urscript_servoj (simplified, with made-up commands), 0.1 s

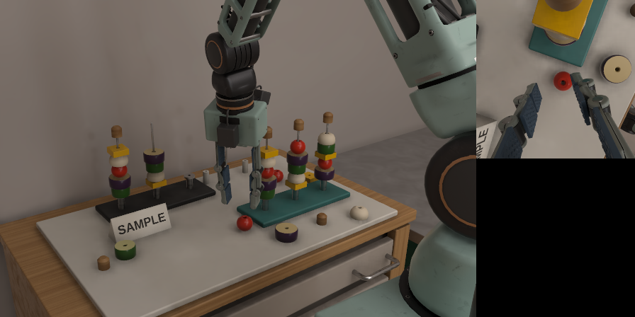R joints -19 29 -19 113 2 34 54, 507 -7 86, 11 -13 -99, -79 -61 -1, 43. Torso joints 435. Base. Camera -242 476 517, 78 -50 -37, -54 -84 0
servoj([-0.3325, 0.4993, -0.3234, 1.9643, 0.0303, 0.5964, 0.9476])
rq_move(175)
set_torso([0.435])
set_base([0.000, 0.000, 0.0000])

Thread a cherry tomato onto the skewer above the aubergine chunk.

servoj([-0.3535, 0.5257, -0.3451, 1.9866, 0.0369, 0.5625, 1.0078])
